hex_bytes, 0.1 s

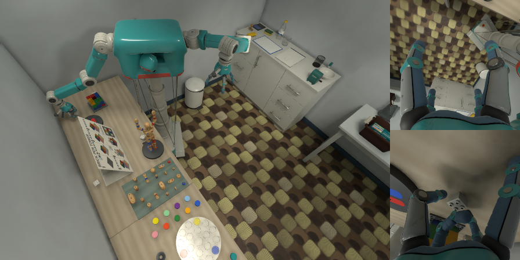R -878 1293 947, 29 96 7, -25 0 97, 52, tips 0 -28 121, 98 0 106, 0 37 125, 17 0 79. L 182 722 778, 0 100 0, -99 0 -15, 126, tips 0 73 123, 73 0 123, 0 -73 123, -73 0 123. Base. Camera 1321, 6 84 54, 100 -7 0

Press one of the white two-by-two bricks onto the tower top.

80080080080080080093D800800800800800800800800800800800800800800800800800800000800800800800800800800800800800800800800800800
